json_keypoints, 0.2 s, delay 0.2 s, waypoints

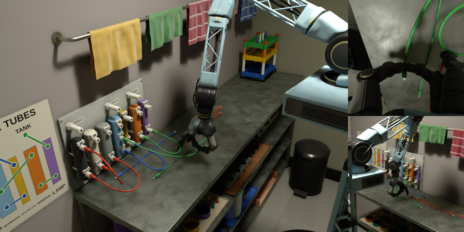R 532 220 58, 10 1 -99, 99 5 10, 0, tips 0 -15 157, 30 95 176, 0 7 160, -30 94 176. Base. Camera -222 1161 867, 62 -64 -46, -73 -68 -4
{"arm": {"points": [520.1, 219.2, 177.7, 522.4, 219.8, 57.3, 542.3, 220.7, 59.4], "thumb": [0.0, -15.3, 157.2], "index": [30.3, 94.7, 176.2], "middle": [0.0, 6.8, 160.4], "ring": [-30.3, 94.2, 176.2]}, "base": [0.0, 0.0, 0.000]}

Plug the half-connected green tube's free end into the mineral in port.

{"arm": {"points": [520.4, 219.3, 197.7, 522.4, 219.7, 77.3, 542.3, 220.8, 79.3], "thumb": [0.0, -9.3, 154.3], "index": [30.3, 94.1, 176.2], "middle": [0.0, -3.6, 153.8], "ring": [-30.3, 94.3, 176.8]}, "base": [-0.2, 0.0, 0.001]}
